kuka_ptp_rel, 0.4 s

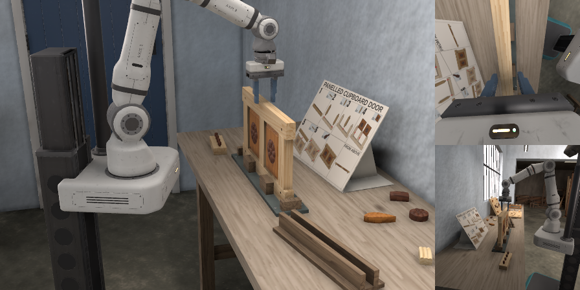R joints -26 8 112 0 60 94, 451 194 283, 0 1 -100, -93 -37 0, 44. Torso joints 499. Base. Camera 544 -1542 739, -13 93 -33, 99 13 -2

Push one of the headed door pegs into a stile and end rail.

PTP_REL {A1 -8.33, A2 -3.88, A3 2.23, A4 2.23, A5 1.61, A6 -2.48}
GRIP(29.8)
